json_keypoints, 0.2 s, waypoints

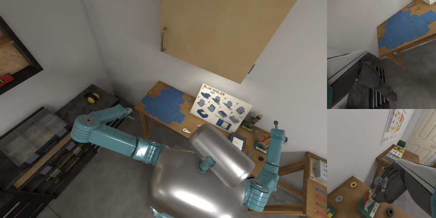R 565 -532 180, 41 -1 -91, -4 -100 0, 17, tips 17 24 107, 18 67 108, 6 45 63. L 285 525 192, -17 -4 -98, -95 -26 17, 96, tips 15 12 123, 21 -106 124, 4 -106 125. Base. Camera -151 118 1149, 54 18 -82, 37 -93 4
{"right": {"points": [516.2, -530.0, 289.6, 565.6, -513.2, 179.9, 564.2, -550.1, 179.8], "thumb": [17.4, 24.1, 107.3], "index": [17.7, 67.1, 108.5], "middle": [6.5, 44.7, 62.5]}, "left": {"points": [305.2, 530.5, 310.0, 229.9, 510.4, 201.9, 340.2, 540.5, 181.8], "thumb": [15.2, 12.0, 123.1], "index": [21.2, -105.7, 124.2], "middle": [4.1, -106.2, 125.3]}, "base": [0.0, 0.0, 0.000]}

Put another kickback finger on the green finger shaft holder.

{"right": {"points": [516.1, -529.2, 274.5, 565.4, -520.1, 164.8, 564.5, -543.1, 164.9], "thumb": [18.0, 39.0, 101.2], "index": [20.2, 51.7, 100.9], "middle": [6.5, 44.2, 63.1]}, "left": {"points": [305.9, 530.7, 310.1, 230.6, 510.6, 201.9, 340.9, 540.6, 181.9]}, "base": [0.1, 0.1, 0.000]}
